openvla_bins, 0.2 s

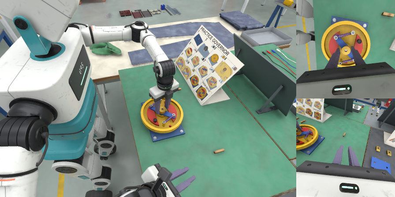R 135 258 539, 67 6 74, 54 64 -55, 21. L 71 53 810, 0 65 76, 84 -42 35, 47. Base. Camera 735, 0 -65 -76

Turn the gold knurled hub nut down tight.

128 128 128 128 128 128 43 128 128 128 128 79 71 94 128 128 128
